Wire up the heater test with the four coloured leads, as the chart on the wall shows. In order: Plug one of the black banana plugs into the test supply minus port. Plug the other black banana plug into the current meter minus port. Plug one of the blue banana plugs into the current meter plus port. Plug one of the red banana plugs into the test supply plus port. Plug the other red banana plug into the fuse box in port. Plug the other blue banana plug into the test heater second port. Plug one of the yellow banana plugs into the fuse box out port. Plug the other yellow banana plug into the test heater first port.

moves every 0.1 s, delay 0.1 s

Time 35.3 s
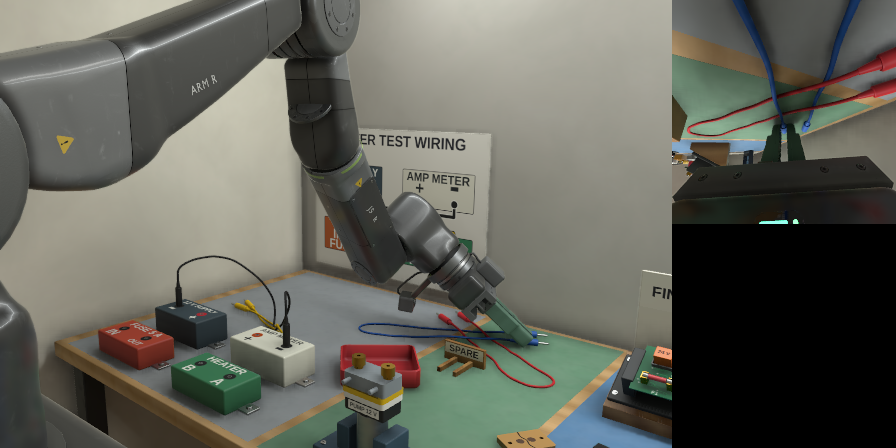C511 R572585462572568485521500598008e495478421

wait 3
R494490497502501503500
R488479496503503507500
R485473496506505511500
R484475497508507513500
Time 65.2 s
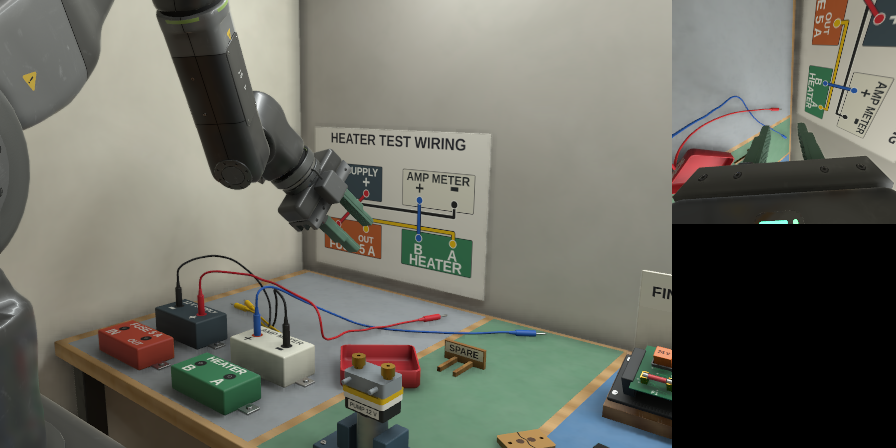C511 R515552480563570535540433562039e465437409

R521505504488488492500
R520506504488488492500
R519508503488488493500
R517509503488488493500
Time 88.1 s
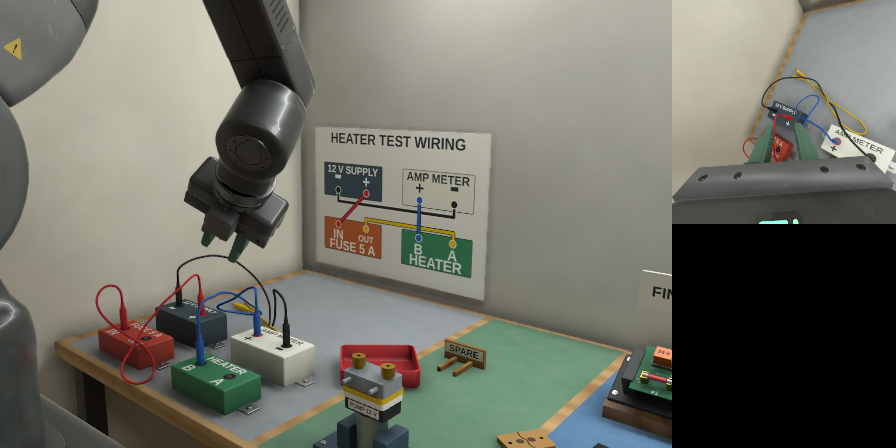C511 R466550454468568566584553487030e470421387

R499499526495511515500
R499499526495512515500
R499499525494512514500
R498499524494511514500
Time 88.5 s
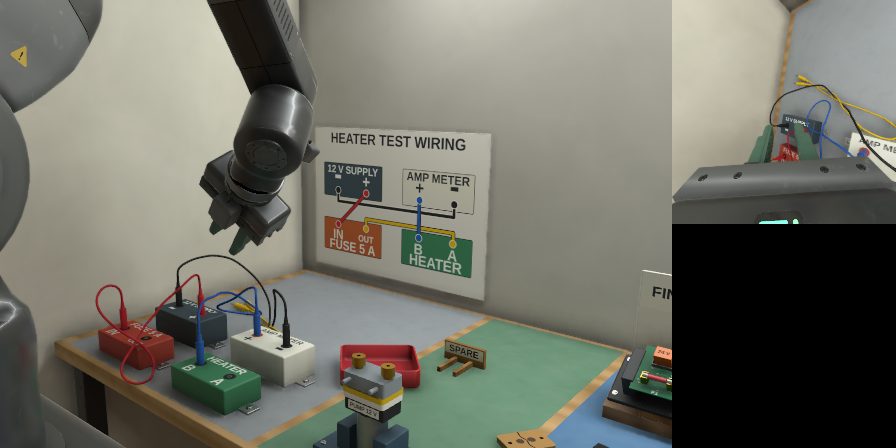C511 R466549465463566566567568469030e470424392

R499498525494511514500
R499499525494511515500
R499499525494511515500
R499499525493511514500
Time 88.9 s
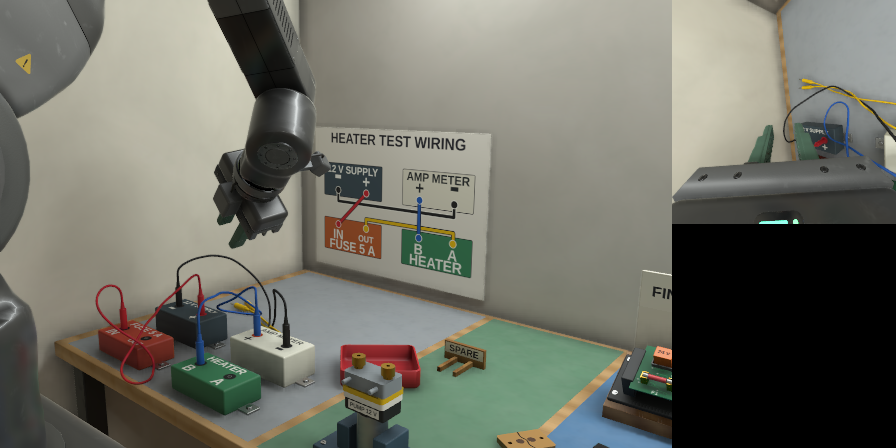C511 R465549476460564566544576453030e470428398

R499498525493511514500
R499499524493511514500
R500499524493511514500
R499498525493511514500
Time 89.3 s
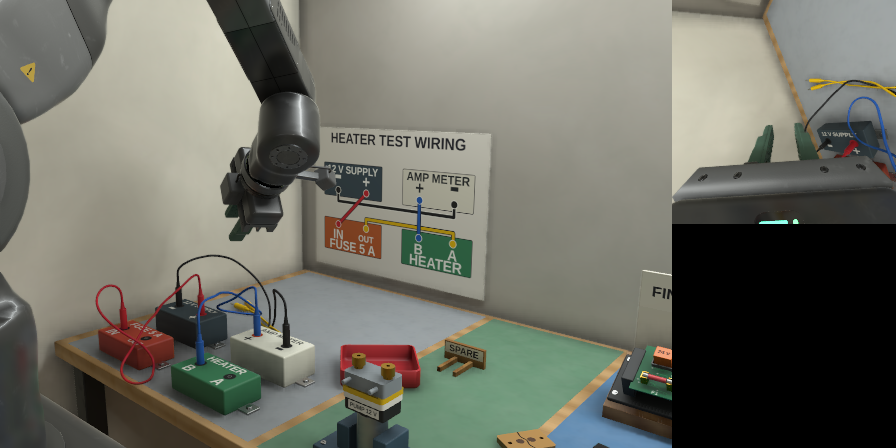C511 R465549487457562565519577439030e469433403

R499499525493511514500
R498499525493511514500
R497499524492511514500
R495500521492511514500
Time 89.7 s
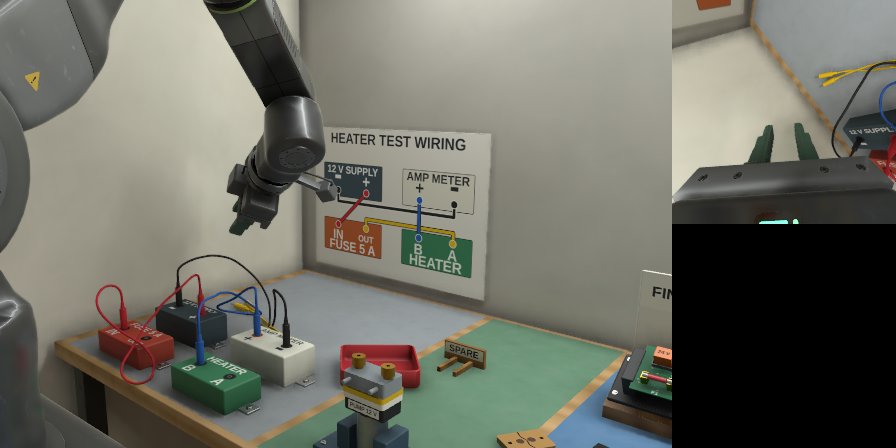C511 R464549499455561566493571430030e469438408

R495507512491510513500
R495514503489509512500
R496518499488509512500
R497519498488510512500
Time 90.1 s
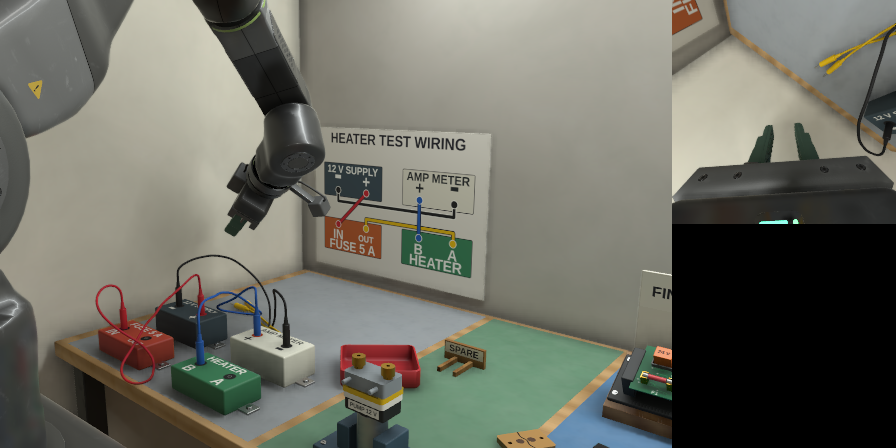C511 R462552505453561563469556423030e468442413

R498519498488510511500
R498519497488510511500
R499519497488510511500
R499519498488510511500
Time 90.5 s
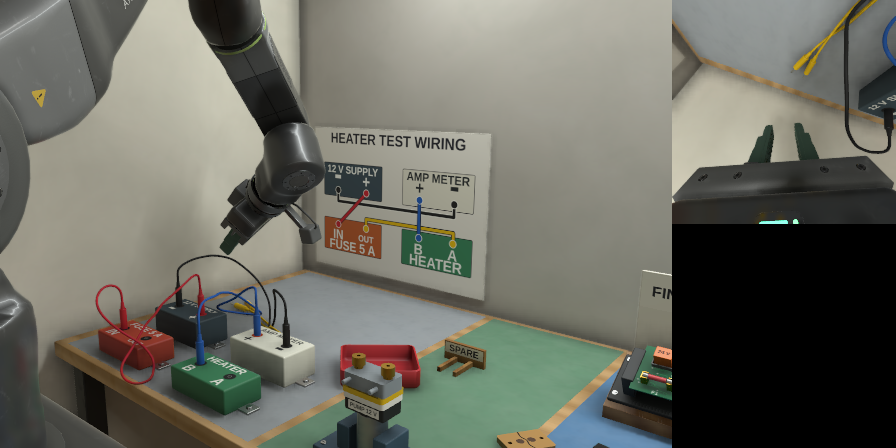C511 R461561504451564559450534421030e468448417

R499519498488510510500
R499519498488510510500
R499519498489509509500
R499519498491508507500
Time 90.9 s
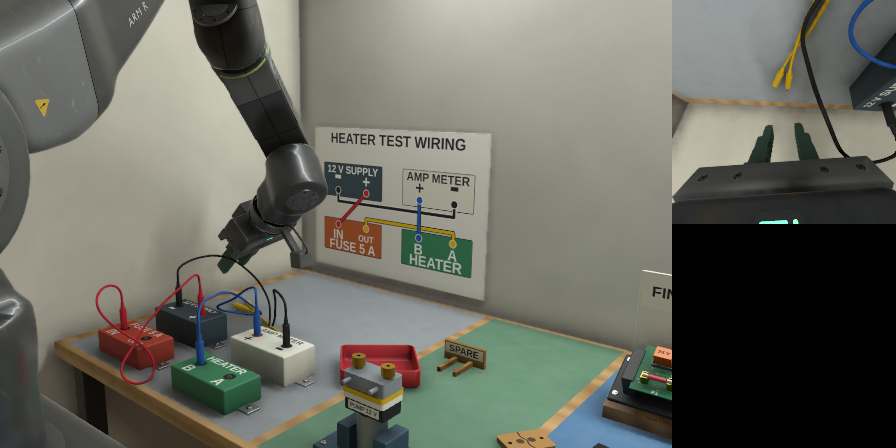C511 R460570504449567554435511425030e469454421

R500512498
R500503499499501501500
R500498499500500500500
hold
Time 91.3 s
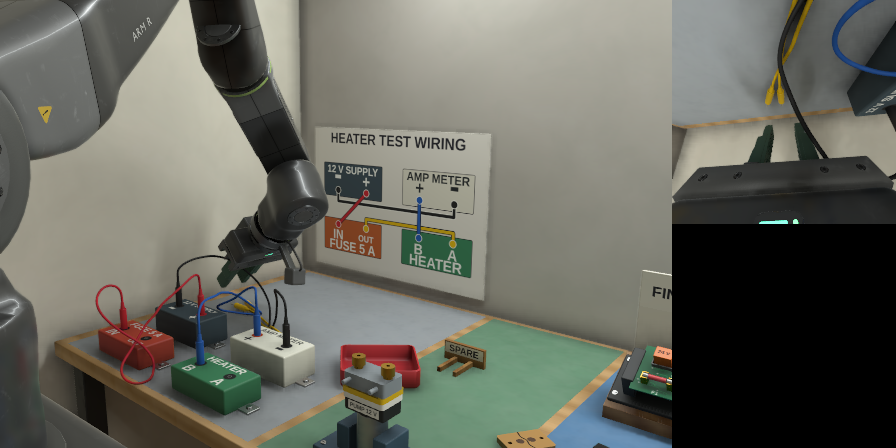C511 R460575504448568552429500430030e469458423

R500500499500500500486
R500507500
R500514500
R499518500
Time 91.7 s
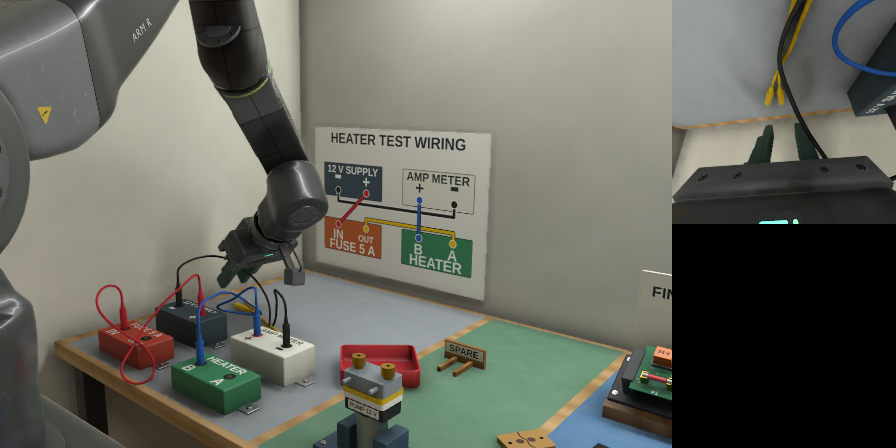C511 R460577504448568552429500430030e469459424

R500518498500501500500
R505513494
R509508489501501499500
R511503488
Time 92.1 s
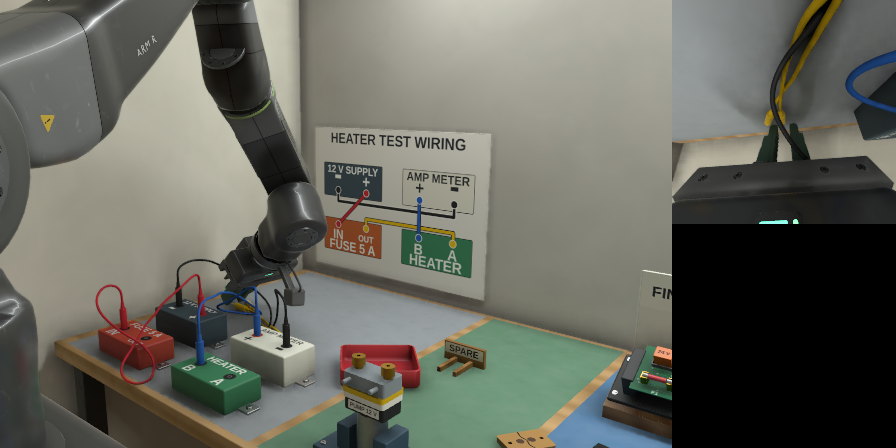C511 R460584503449568552429500430016e471464426

R509500489
R506500494
R502501497
hold
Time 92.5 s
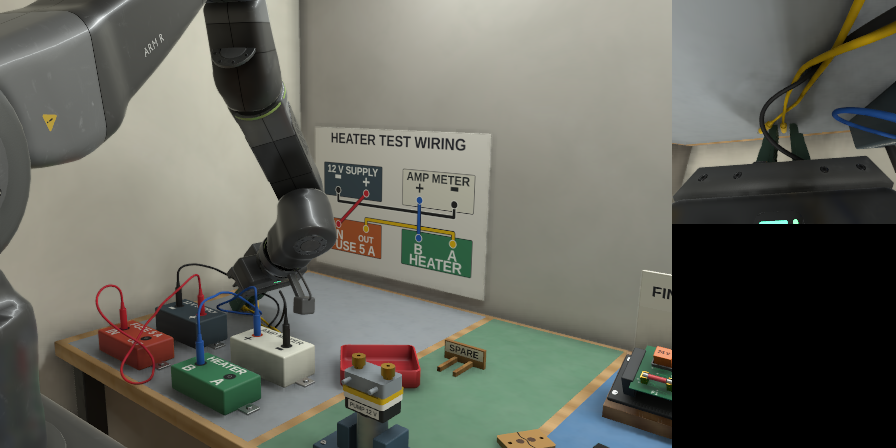C511 R464585500450568553428501431016e474464425

hold
R500501499500500500484
hold
hold
hold
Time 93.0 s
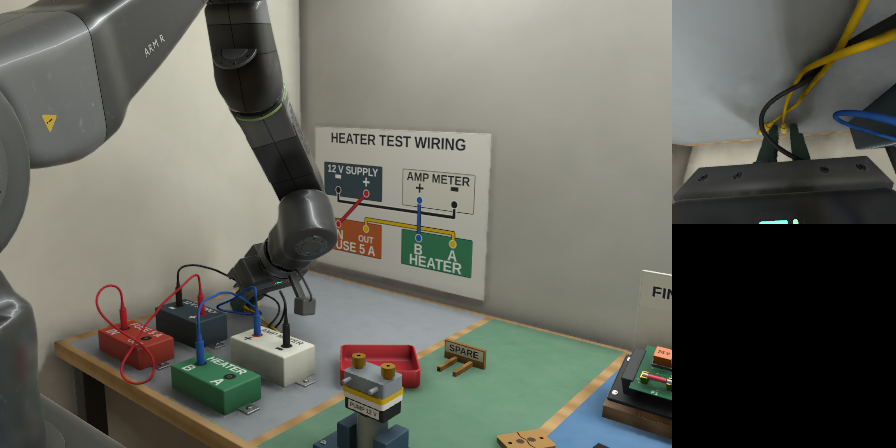C511 R464585500449568553428501431016e474464425

hold
hold
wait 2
R499486501502500498500
R497472502505498496500
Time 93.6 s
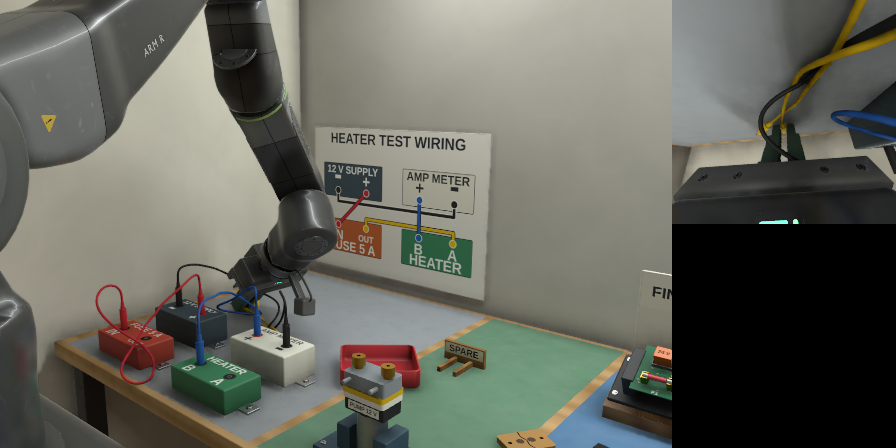C511 R464585499449568553428500430008e474464425

R495464500509494494500
R495466497511491492500
R496471495512489490500
R497477494512489489500
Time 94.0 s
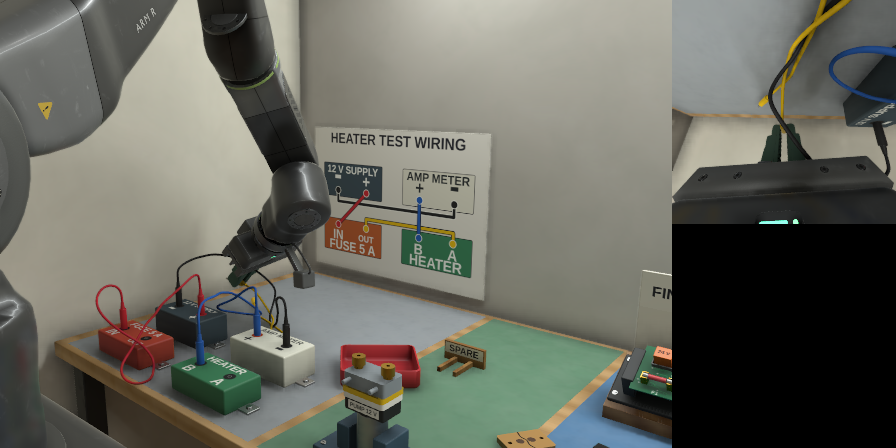C511 R463573500451566557434515426008e471454420

R497480494512490490500
R497481494512490489500
R497482494512489489500
R497482493511489489500
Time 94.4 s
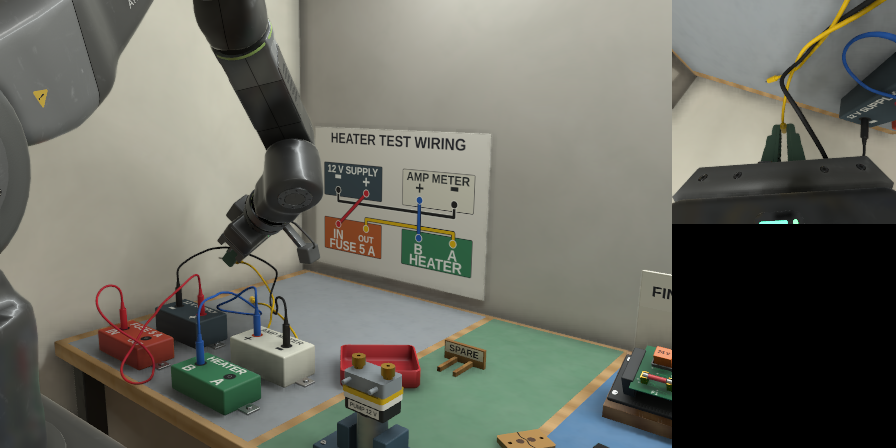C511 R461564497452563561451538422008e470446415

R498483492511490489500
R497483492511490488500
R496485491511490488500
R495485489511490487500
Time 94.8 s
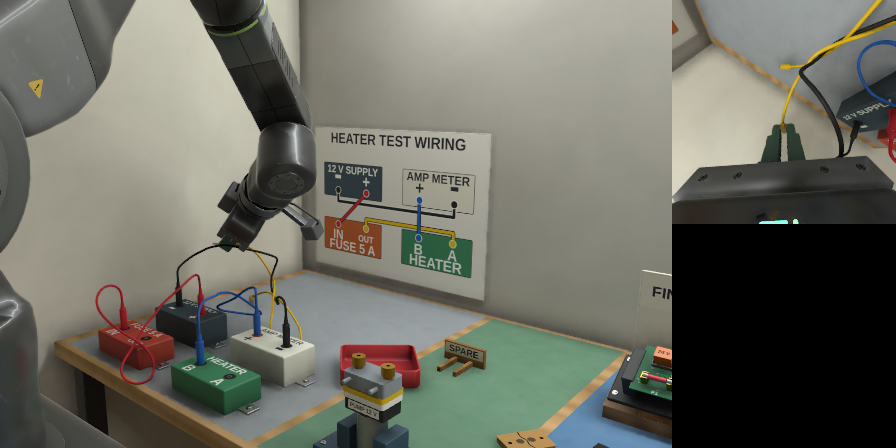C511 R460557495453561564471558424008e469441411

R495486488510490487500
R494486486510490487500
R494488485510490488500
R494490484509490487500
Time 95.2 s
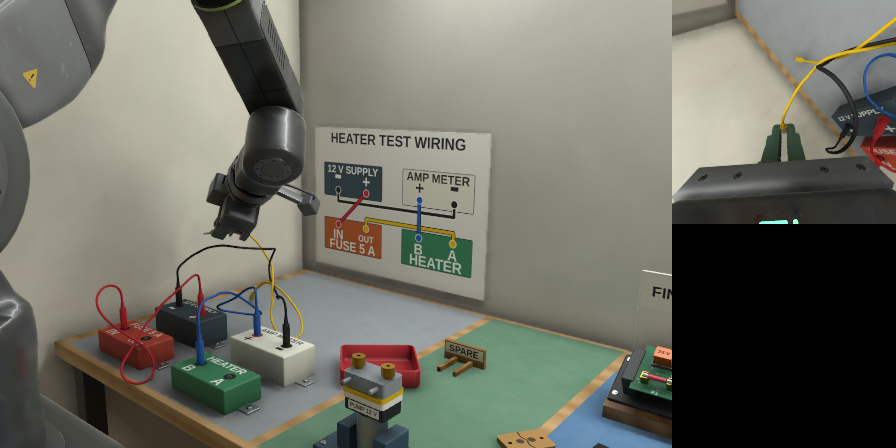C511 R458551490455559567495573432008e467435406

R493491484509490487500
R492493483509489487500
R493494482509489486500
R493496481508489486500
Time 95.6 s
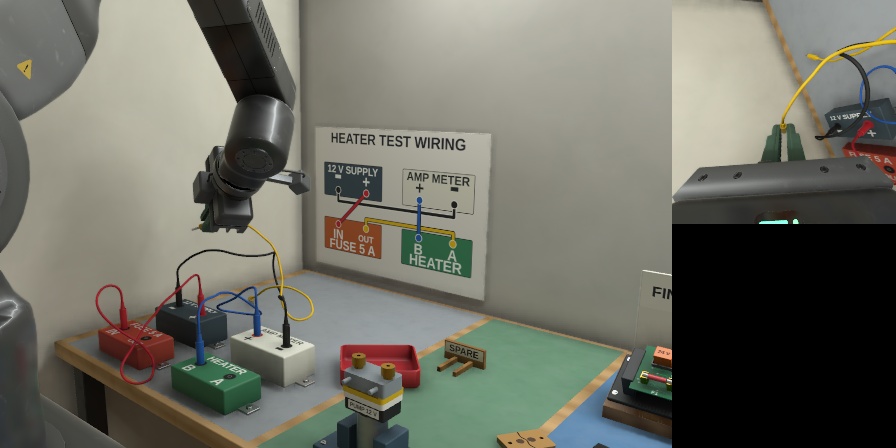C511 R455547483456559568519580443008e466430401

R492497481508490486500
R492498481508490486500
R492498481507489486500
R492499481507488486500
